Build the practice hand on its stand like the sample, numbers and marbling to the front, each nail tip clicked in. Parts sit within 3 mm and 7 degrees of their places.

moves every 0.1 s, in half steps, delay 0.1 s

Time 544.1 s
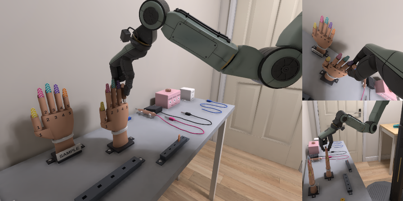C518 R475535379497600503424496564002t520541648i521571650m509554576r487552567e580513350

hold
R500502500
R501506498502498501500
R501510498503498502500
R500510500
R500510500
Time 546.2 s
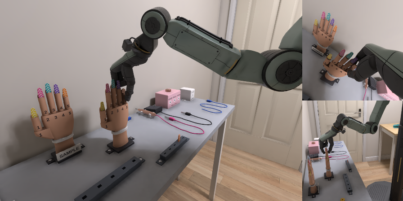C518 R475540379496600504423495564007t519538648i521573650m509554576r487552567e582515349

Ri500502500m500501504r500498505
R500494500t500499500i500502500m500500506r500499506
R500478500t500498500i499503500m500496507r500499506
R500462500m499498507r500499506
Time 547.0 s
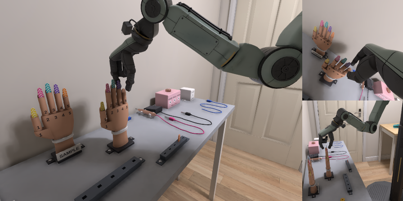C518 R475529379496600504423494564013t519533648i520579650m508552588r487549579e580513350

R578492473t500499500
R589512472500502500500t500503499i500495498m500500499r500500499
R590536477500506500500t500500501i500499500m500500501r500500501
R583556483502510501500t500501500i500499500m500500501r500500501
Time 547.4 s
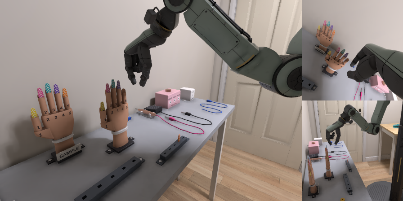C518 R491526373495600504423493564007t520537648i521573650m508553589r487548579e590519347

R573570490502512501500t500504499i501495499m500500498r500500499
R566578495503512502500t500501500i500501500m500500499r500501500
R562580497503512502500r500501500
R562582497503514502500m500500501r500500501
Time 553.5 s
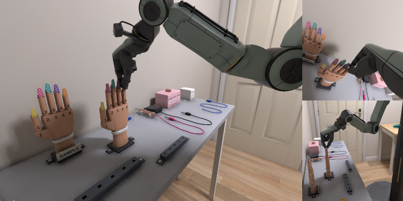C518 R475529379491599511439485578000t519549648i522564650m508554576r487551568e580513345

R503518500498502499500
R500520500
R500522500
hold
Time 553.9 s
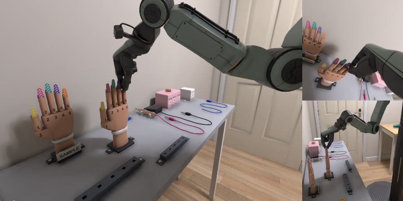C518 R476530379490599511440485578000t519550648i522564650m508554576r487551568e581514345

hold
R500510500
R500500500t503519492i504481492
R499500502t501507498i501493498
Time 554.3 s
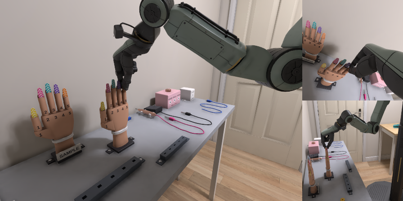C518 R476530378491599511440486578000t519549648i522564650m508554576r487551568e581514345

R500500500t499500500i499500500
Rt499499500i497501500
hold
Rt500500499i499500499
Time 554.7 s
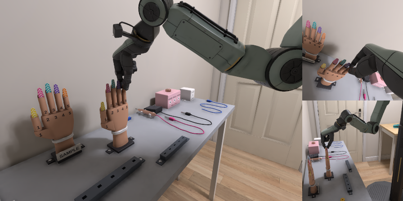C518 R476530378491599510440486578000t519547649i523566650m508554576r487551568e580513345

Rt500498499i499502499
Rt501493500i499506499m500499503r500499503
Rt501492500i499508500m500500505r500498507
Rt501495501i499505501m500499509r500497508
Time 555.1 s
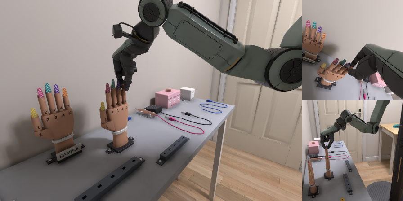C518 R476530378491599510439486578000t519543648i522570649m508553578r487551570e580513345

R500498500t500497501i499503501m500499507r500499507
R500484500t500495500i499504500m500501504r500500505
R503468500t500492500i499507500m500500503r500500503
R513456492t500490500i499509500m500500503
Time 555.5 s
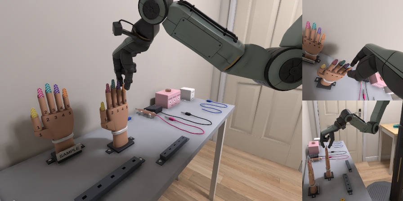C518 R476527378491599510439486578009t519537649i521576650m508553586r487549578e580513345

R529452482t500489500i499511500m500500502
R552458467t500489500i499511500m500500502
R570470457500498497500t500489500i499511500
R572480454495488494500t500489500i500511500
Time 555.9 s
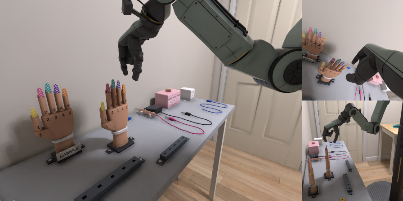C518 R484518373491599511439486578029t519523649i519590650m508553589r487548579e581514344

R568486459490480490500t500489500i500511500r500500501
R561490466490478487500t500489500i500511500
R553494470490478487500t500488500i500510500
R541496476490484490500t500488500i500510500
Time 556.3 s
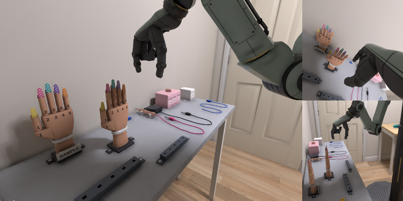C518 R499515365496600504428494570050t519509649i519604650m508553589r487548580e588518342

R526498485493490492500t500489500i500510500
R513498492498494496500t500489500i500511500
Rt500490500i500510499
Rt501491498i501508498
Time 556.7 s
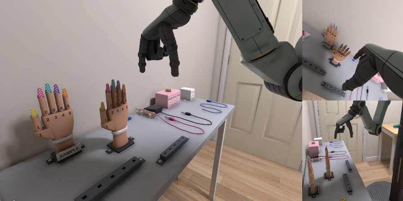C518 R504514362500600501423499564073t519494649i519619650m508553589r487548580e590519343

hold
Rt500497499
R500500500
hold
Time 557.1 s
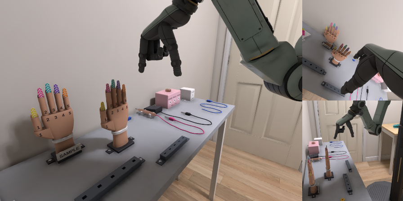C518 R504514362500600501423500564080t519487647i520620650m508553589r487548580e590519343

hold
hold
hold
hold
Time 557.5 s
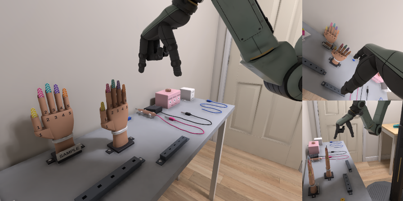C518 R504514362500600500423500564080t519487647i520620650m508553589r487548580e590519343

hold
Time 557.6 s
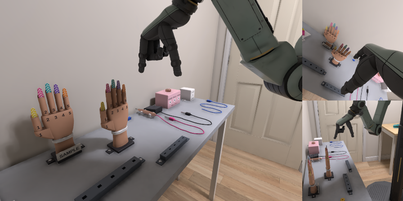C518 R504514362500600500423500564080t519487647i520620650m508553589r487548580e590519343

hold
hold
hold
hold
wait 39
done
